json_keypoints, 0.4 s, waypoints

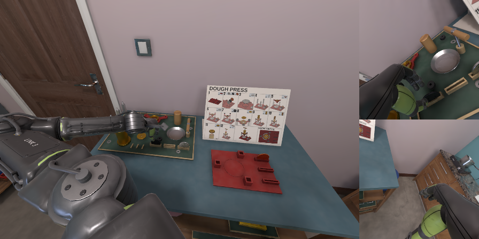R 422 -294 251, 0 0 -100, 100 0 0, 96, tips 15 -12 123, 21 106 124, 4 106 125, -13 107 122, -28 104 102. L 285 528 85, 8 7 -99, -72 -68 -11, 25, tips 15 -27 124, 24 -67 125, 6 -67 125, -10 -40 66, -21 -39 59. Base. Head 51 38. Camera 75 68 574, 50 61 -62, 77 -63 0
{"right": {"points": [421.9, -294.0, 371.5, 363.7, -294.0, 251.5, 479.7, -294.0, 251.4], "thumb": [15.0, -12.0, 123.1], "index": [21.1, 105.6, 124.2], "middle": [4.0, 106.3, 125.3], "ring": [-12.5, 106.7, 121.6], "little": [-28.1, 104.4, 102.2]}, "left": {"points": [276.0, 519.3, 204.6, 269.0, 512.7, 82.9, 301.3, 543.2, 87.6], "thumb": [14.9, -27.0, 124.4], "index": [23.9, -66.8, 125.4], "middle": [6.0, -66.5, 125.4], "ring": [-9.5, -39.9, 66.3], "little": [-21.4, -38.7, 59.4]}, "base": [0.0, 0.0, 0.000], "head": [0.886, 0.665]}

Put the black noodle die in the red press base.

{"right": {"points": [421.5, -294.6, 371.8, 363.4, -294.5, 251.8, 479.4, -294.5, 251.7]}, "left": {"points": [277.1, 518.6, 193.4, 273.0, 514.6, 72.1, 299.7, 539.9, 76.0], "thumb": [14.9, -31.5, 124.4], "index": [23.9, -62.3, 125.4], "middle": [6.0, -62.0, 125.4], "ring": [-9.5, -39.9, 65.9], "little": [-20.8, -38.7, 58.7]}, "base": [-0.2, 0.2, 0.000]}
